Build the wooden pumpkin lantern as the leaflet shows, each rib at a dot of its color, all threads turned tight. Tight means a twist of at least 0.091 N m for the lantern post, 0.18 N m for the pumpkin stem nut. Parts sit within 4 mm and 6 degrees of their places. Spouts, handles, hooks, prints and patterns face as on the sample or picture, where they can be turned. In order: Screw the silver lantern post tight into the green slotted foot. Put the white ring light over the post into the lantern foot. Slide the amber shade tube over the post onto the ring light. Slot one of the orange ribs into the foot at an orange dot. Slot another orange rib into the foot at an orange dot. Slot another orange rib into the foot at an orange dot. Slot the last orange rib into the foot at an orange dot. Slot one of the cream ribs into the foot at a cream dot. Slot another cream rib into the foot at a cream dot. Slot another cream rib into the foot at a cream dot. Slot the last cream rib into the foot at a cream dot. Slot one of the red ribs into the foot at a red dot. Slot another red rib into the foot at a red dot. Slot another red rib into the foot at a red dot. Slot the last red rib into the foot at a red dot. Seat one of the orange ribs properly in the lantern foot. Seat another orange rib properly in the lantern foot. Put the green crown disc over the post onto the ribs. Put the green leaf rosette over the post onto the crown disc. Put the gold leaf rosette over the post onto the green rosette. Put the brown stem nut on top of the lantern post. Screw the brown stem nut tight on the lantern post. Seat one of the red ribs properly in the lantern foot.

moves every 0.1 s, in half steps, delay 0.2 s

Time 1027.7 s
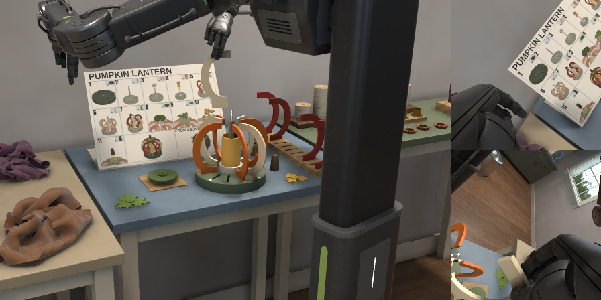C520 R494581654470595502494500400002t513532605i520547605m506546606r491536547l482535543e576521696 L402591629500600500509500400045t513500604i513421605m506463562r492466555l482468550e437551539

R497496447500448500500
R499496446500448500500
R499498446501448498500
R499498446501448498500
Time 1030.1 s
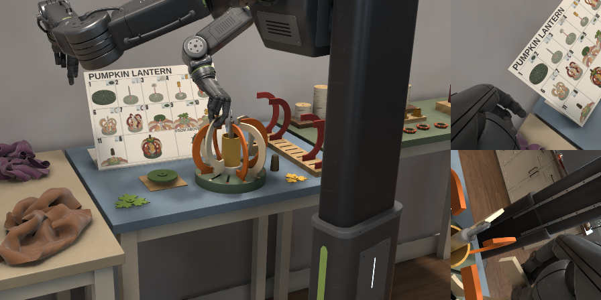C520 R494621627483596477582500443002t513532605i519546605m506546606r491536547l482535543e538542676 L402591629500600500509500400045t513500604i513421605m506463562r492466555l482468550e437551539

hold
R502500501
R498502499
R496504501
R494504500
R496504501
R500506500
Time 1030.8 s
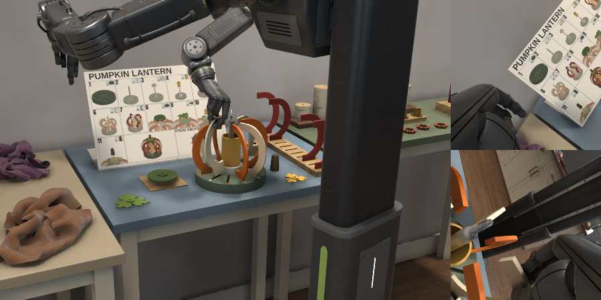C520 R494622627483596477582501443002t513532605i519546605m506546606r491536547l482535543e538542675 L402591629500600500509500400045t513500604i513421605m506463562r492466555l482468550e437551539

R502506499
R503508497
R502508494
R500508494
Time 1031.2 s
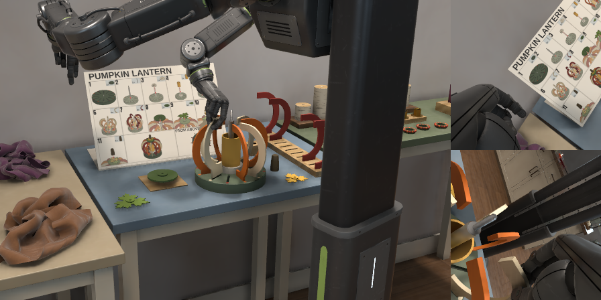C520 R493623627483596477582501443002t513532605i519546605m506546606r491536547l482535543e537543674 L402591629500600500509500400045t513500604i513421605m506463562r492466555l482468550e437551539

R501508496
R504508501i500495498
R507508504
R510508507
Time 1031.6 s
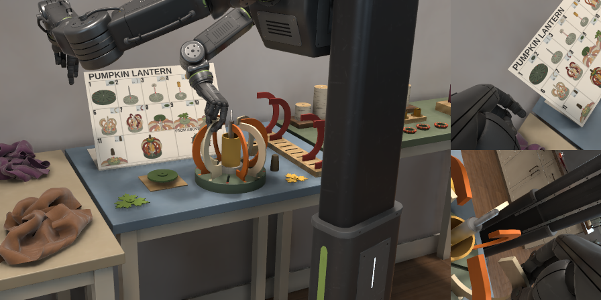C520 R493625626483596477582501443002t513532605i519546605m506546606r491536547l482535543e537544673 L402591629500600500509500400045t513500604i513421605m506463562r492466555l482468550e437551539

R512508510
R512508510
R512508510
R512508510
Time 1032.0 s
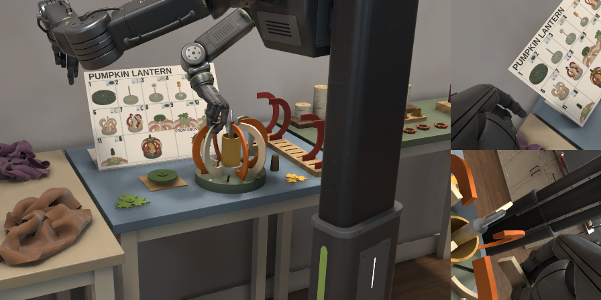C520 R493626627483596477582501443002t513532605i520547605m506546606r491536547l482535543e538545674 L402591629500600500509500400045t513500604i513421605m506463562r492466555l482468550e437551539

R510508509
hold
hold
hold
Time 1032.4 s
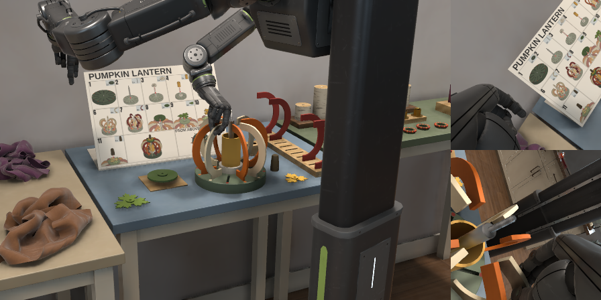C520 R495627628483596477582501443002t513532605i520547605m506546606r491536547l482535543e539546674 L402591629500600500509500400045t513500604i513421605m506463562r492466555l482468550e437551539

R504500499
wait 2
Rt500507498i499497499m499496498
Rt500501500i500499500m500499500
Rt500499500i500501500m500501500
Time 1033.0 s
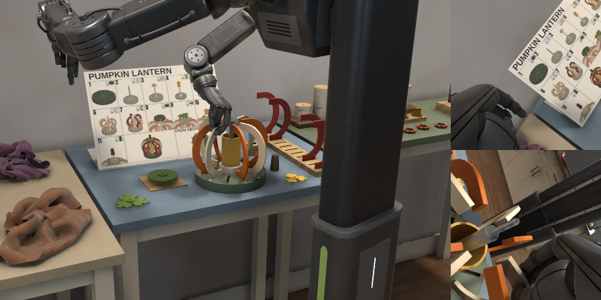C520 R495628629483596477582501443002t513532605i520546605m506546606r491536547l482535543e539546675 L402591629500600500509500400045t513500604i513421605m506463562r492466555l482468550e437551539

Rt500499500i500502500m500502500
Rt500498500i500503500m500502500
Rt500498500i500503500m500503500
Rt500495499i500506500m500507499r500499502l500499501
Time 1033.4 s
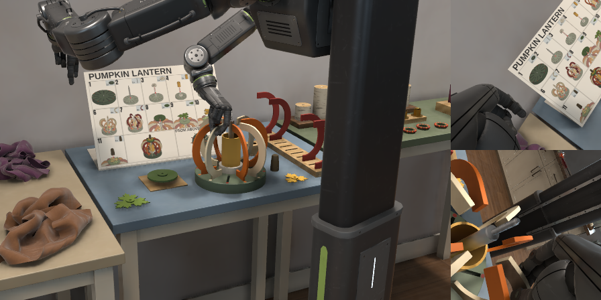C520 R495628629483596477582501443005t513530605i520548605m506547606r491536547l482535543e539546675 L402591629500600500509500400045t513500604i513421605m506463562r492466555l482468550e437551539

Ri500504500m500506499r500499503l500499503
Rr500497504l501498504
Rm499501500r500499505l500499505
Rl500500503
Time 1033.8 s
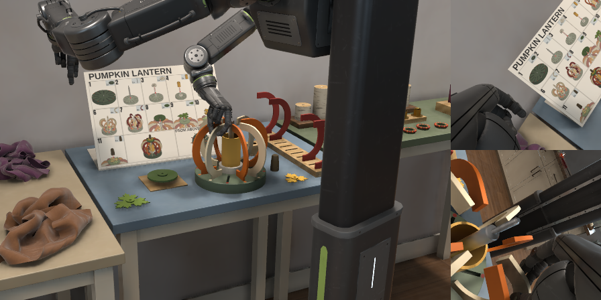C520 R495628629483596477582501443015t513526604i520553605m506554605r492535549l482534545e539546675 L402591629500600500509500400045t513500604i513421605m506463562r492466555l482468550e437551539

Rr500500502l500500502
Rr500500502l500500501
Rl500500501
R504490499r500500502
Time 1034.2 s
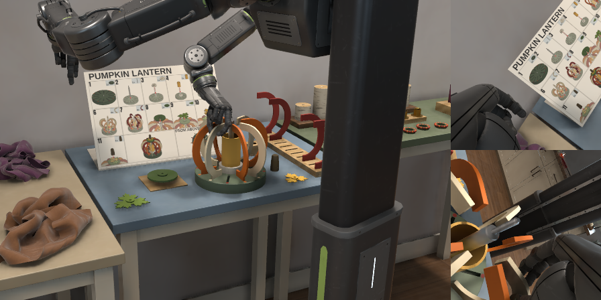C520 R495628629483596477582501443016t513525604i520553605m505554605r492534553l482533548e539546675 L402591629500600500509500400045t513500604i513421605m506463562r492466555l482468550e437551539

R504468501l501500501e502478509
R515446506500502500500t500499500i500502500m500501500e512462524
R538438521500506500500e533452543
R567440536501512498500e565446563
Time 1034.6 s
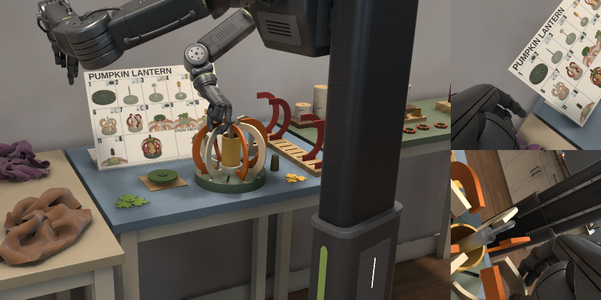C520 R495626629483596477582501443016t513525604i520553605m505554605r492534555l482533550e539545675 L402591629500600500509500400045t513500604i513421605m506463562r492466555l482468550e437551539

R593446552501518498500e590448572
R611452563501522498500e610448573
R620454568501524496500e624452567
R624458569501526496500e635454558
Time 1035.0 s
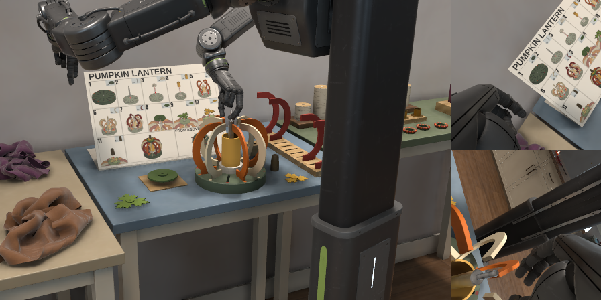C520 R505616635482596479578501438019t513524604i520555605m505555605r492534555l482533550e547537684 L402591629500600500509500400045t513500604i513421605m506463562r492466555l482468550e437551539

R626464570502526494500e642458548
R626474570503526497500e646460536
R627488570503526497500e645470523
R627500570501526496500e649488510
